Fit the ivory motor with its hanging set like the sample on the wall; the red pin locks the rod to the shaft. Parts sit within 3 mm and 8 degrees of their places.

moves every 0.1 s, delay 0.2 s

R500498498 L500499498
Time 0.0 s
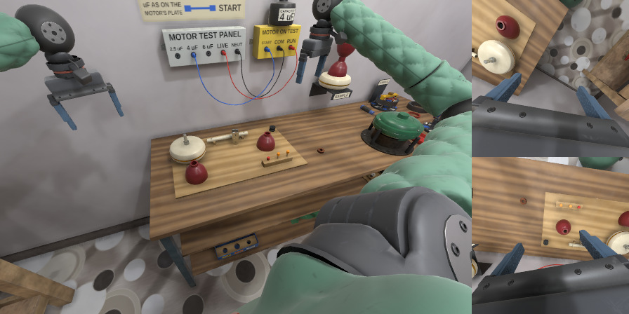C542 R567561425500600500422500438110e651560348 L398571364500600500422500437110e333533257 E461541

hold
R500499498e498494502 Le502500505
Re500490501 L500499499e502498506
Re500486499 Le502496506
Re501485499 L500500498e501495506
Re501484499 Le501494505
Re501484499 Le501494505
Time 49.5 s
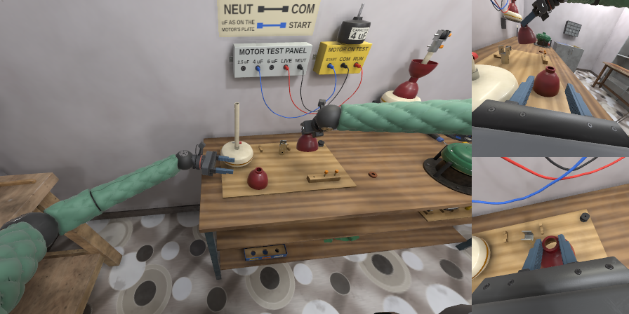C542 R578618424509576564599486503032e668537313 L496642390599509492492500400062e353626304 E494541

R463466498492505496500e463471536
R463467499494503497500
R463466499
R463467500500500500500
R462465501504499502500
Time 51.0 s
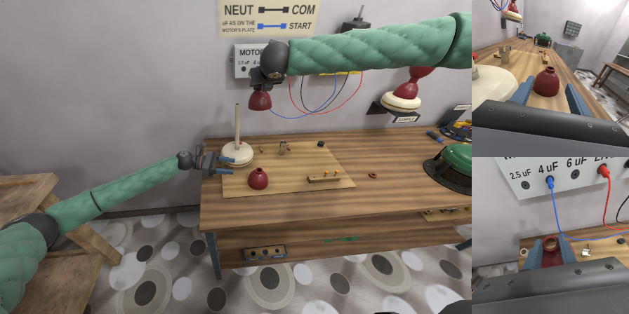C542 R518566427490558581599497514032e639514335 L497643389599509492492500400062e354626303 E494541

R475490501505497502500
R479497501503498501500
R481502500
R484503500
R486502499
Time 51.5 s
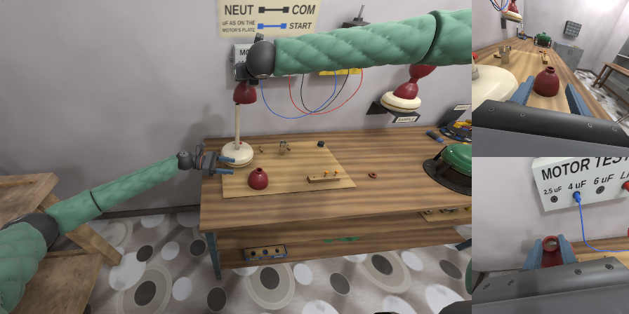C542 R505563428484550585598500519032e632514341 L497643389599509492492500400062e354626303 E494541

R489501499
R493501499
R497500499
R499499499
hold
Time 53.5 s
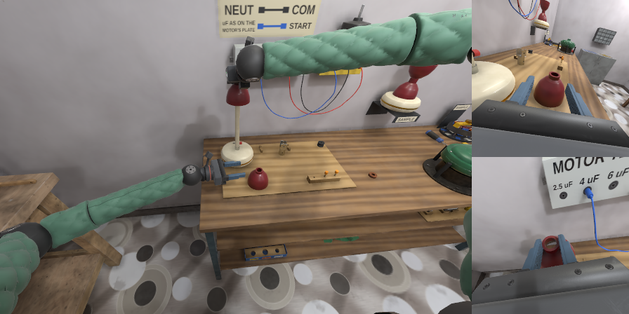C542 R500564428484550585598500519032e628514344 L508643385594509532532500405062e351627299 E494541

L515498493500482500500e508465534
L514499493500483500500e514477530
L511499494500486500500e515489522
L508499494500489501500e513497514
L504498496500493501500e510501508
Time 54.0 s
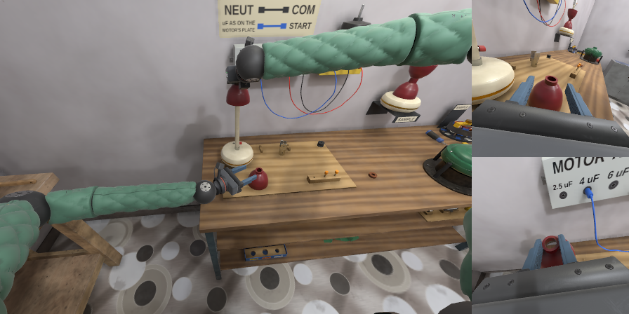C542 R500564428484550585598500519032e628514344 L515643381581508558558499419062e352612312 E494541

L502499497500497500500e506502504
Le504502502
hold
hold
L500498499
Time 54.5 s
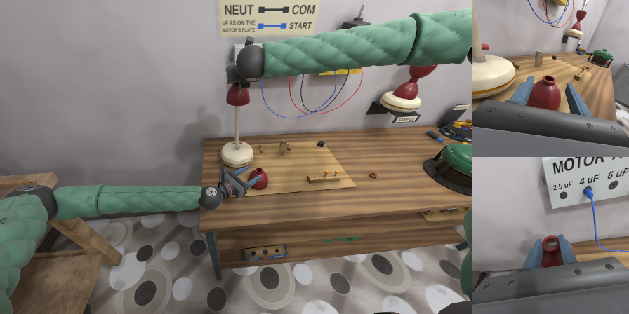C542 R500564428484550585598500519032e628514344 L517643380576509565565500424062e356610316 E494541

hold
hold
hold
L501498499
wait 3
R499500499 L501500501
R499503499e494504505 L504501503500499500500
R499509499500501501500e494506506 L509502507
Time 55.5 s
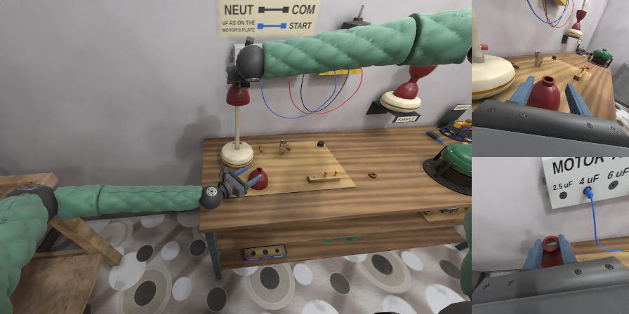C542 R500564428484550585598500519032e628514344 L517643381576509564565500424062e357611317 E494541

R499513499 L512502510
R499520499 L513503511
R499526499 L512503510
R499529499500501500500 L511502508
R499529498500504500500 L509502507
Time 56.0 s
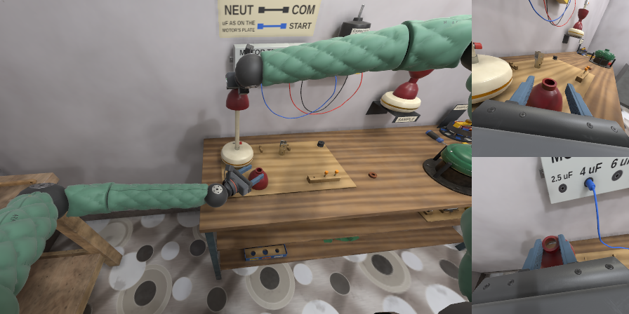C542 R500572429484550585598501518032e627519346 L523645386575509565565499424062e363613321 E494541

R499521498500509500500 L506501504
R500512499500515500500 L502500502500500500460
R500506499500518500500e469503517 L501499500500500500460
R500506498500520500500e465503518 L500499499500500500460
R500505498500519500500e466504517 L500498498500500500460
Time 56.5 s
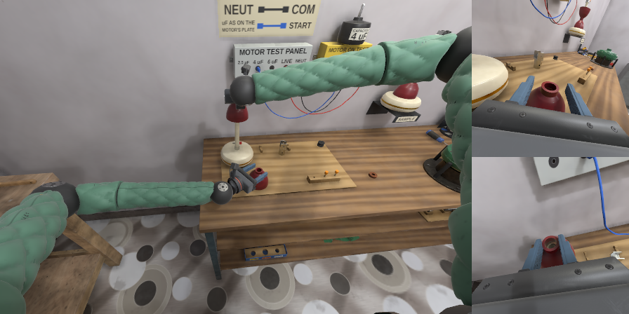C542 R500584429497551586600501502032e618524352 L526647389575509565565499424052e366614322 E494541

R500505498500516500500
R500505499500505500500 L500499499
R500506499501492500500
R501505499501484500500
R500506498500481500500
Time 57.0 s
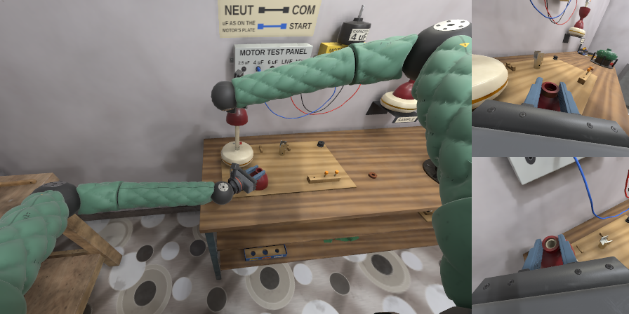C542 R500588428517551584598501479032e610524357 L527647388575509565565500424032e367614322 E494541

R500506499500480500500
R499508499500481500500 L500499499500500500500
R499515498500486500500
R499524498500492500500
R498529499e496518506
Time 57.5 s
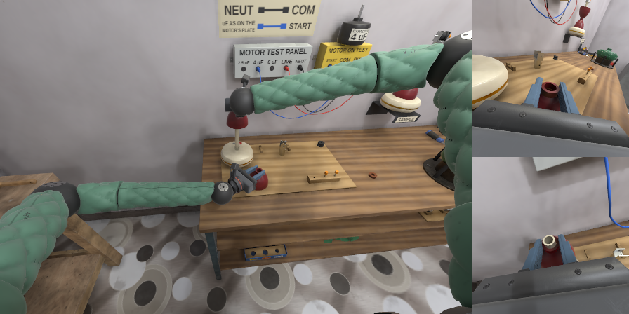C542 R500593429487550586599501514032e624529351 L526647389575509565565500424032e366614322 E494541

R499532500
R499533499
R499534499
R499533499
R500533498
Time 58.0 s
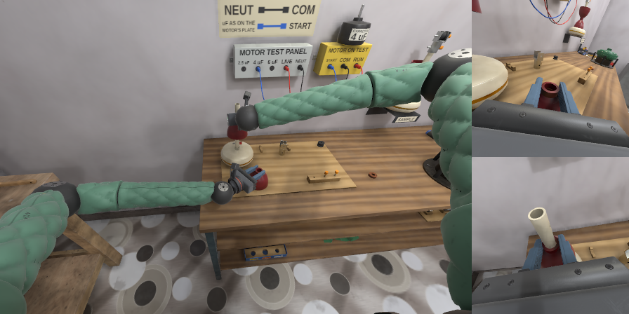C542 R500608429484550585598501518032e624537352 L527647389575509565565500424032e366614322 E494541

R500529498e492520506
R500525499e491515506
R499519499e493513505
R499511499e494511504
R500506498e497509502
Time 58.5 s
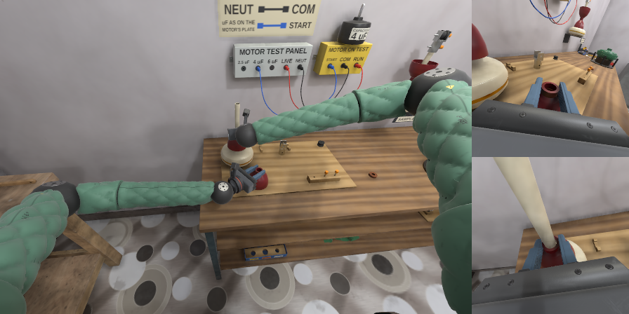C542 R500625429484550585598501518032e621547355 L527647389575509565566500424032e366614322 E494542

R500502498500500500531
R499500499
hold
hold
hold
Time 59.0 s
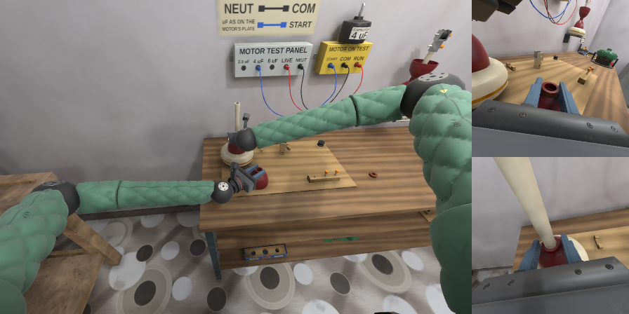C542 R500628429484550585598501518062e621549355 L527646389575509565565500424032e366613323 E494541

hold
R501498496
R501497492
R502496486
R503495481
R506494477499501501500
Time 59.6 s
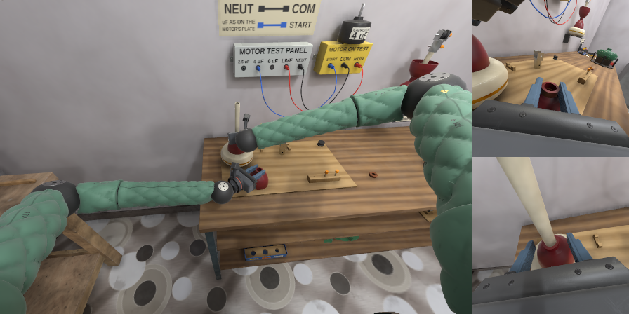C542 R500628426484550585598501518063e622549355 L527646389575509565565500424032e366613323 E494541

R508494475497502503494
R512495474494505505500
R514497476492507507500e512501493
R516498477490509509500
R518498477488510510500
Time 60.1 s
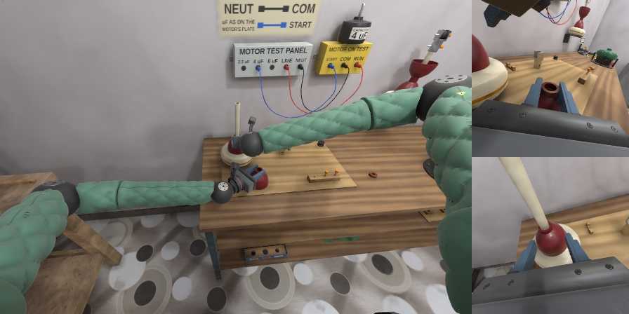C542 R506627413485556582599510511057e630549350 L527647389575509565565500424032e366614322 E494542

R518499477488510511500
R518497478488511511500
R518497477488511511500
R518497477488511511500 L499498499
R517498478488510510500 L499494499
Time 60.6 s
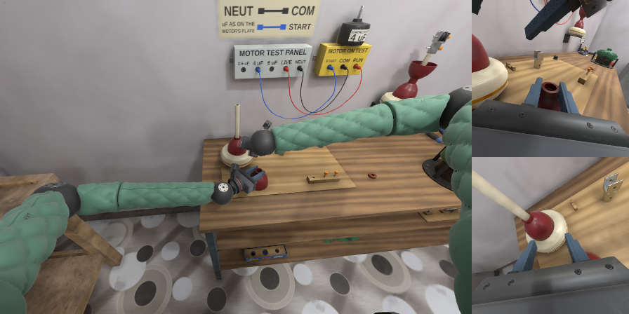C542 R515627403487569572596528490057e639552344 L526648389575509565566500424032e366614322 E494541

R518498480488510510500 L499488499
R517498482488510511500 L499479499501500500500
R518500485488511511500e518502483 L499473499503500501500e500493505
R518500489488511511500 L499472499507501502500e498485508
R517500492488510511500 L498476499511503503500e498485507
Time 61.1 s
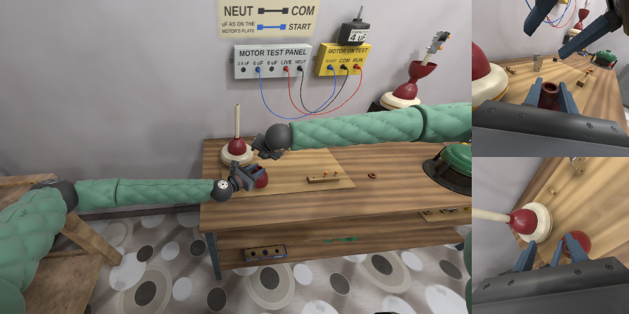C542 R524627393485580558584541465057e651553334 L526642389575509565565501424032e365611323 E494541

R517501496488510511500 L498478501515504505500
R518503499488510511500 L498482500518504506500
R518503503488510511500 L498482499518504506500
R518504505488511510500 L498482499518504505500
R517504509488511510500 L498482499518503505500
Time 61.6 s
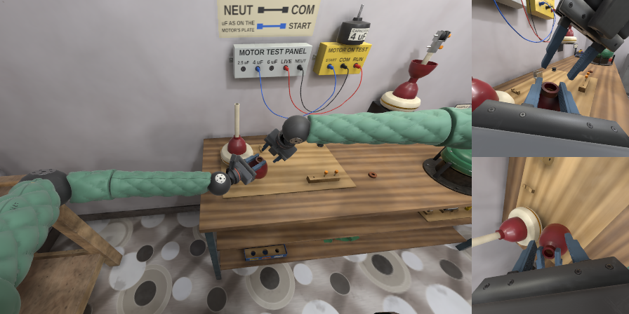C542 R535628391476588541564546438057e663555321 L526629389579499561559528424032e362604325 E494541

R517504512488510511500 L498483499519504506500e499501499
R518505516488510511500 L498482499519504506500e499498500
R519507519489510511500 L499482499518504505500
R519507523488511511500 L499482498518504505500
R518507526488511511500 L498483498517504506500
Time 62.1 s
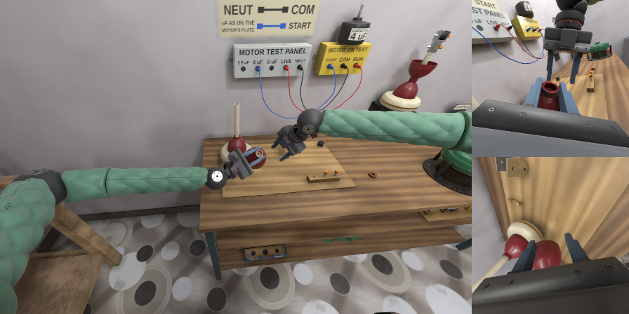C542 R545632399465590527541540418057e668557315 L525620389584487553550558436032e360603324 E494541

R518508529489511511500e495507507 L497483498518503506500e499496501
R518509530489510510500 L498483499518504505500e500494503
R518508532488510510500 L498482499518504505500e501490505
R518508532488510511500 L498483500518504506500
R518508533489511511500 L498484500518504506500
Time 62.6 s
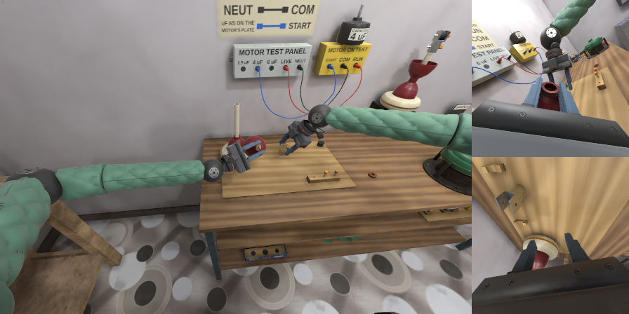C542 R555637415451586515516526405057e667561316 L524612389589481542538581456032e358600324 E494541

R519509532489511511500 L498484500518504506500
R517507530490510510500 L497484501518504506500
R515506526491509509500 L496485502518504506500e504464514
R511504522492507507500 L496486502518504506500e506462515
R508502515494505505500 L497486502518504506500e507464514
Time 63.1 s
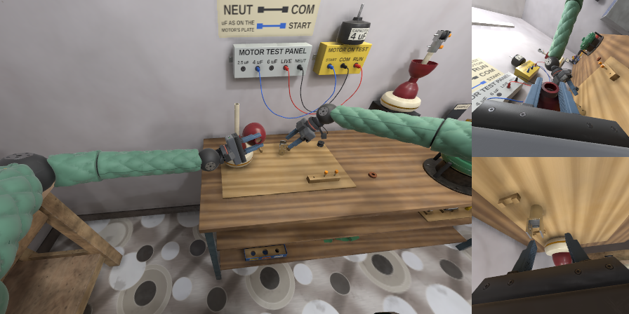C542 R565642432437577508495506400057e662569320 L523605391594480529526595484032e357586328 E494541

R505500509497504503500 L496486503518504506500e508465513
R502499503499502501500 L495486504518503506500e508468511
R500499500 L495487505518503506500e509467511
L495488506518504506500e511470511
L495488507518504506500e511470510
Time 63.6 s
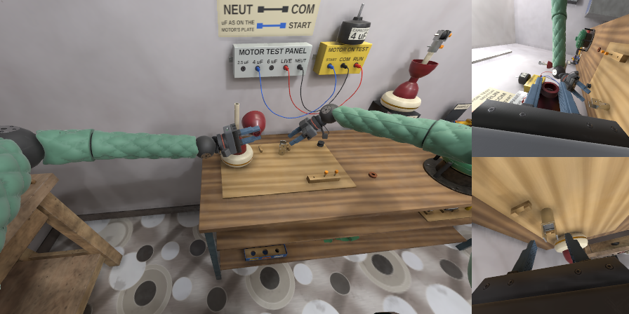C542 R568643437433574507489500401057e661571322 L521599393597483516515598515032e358569332 E494541

L495488507518504506500
L494489507518504506500
L494489508518504506500
L493490509517503505500
L493490509518503505500
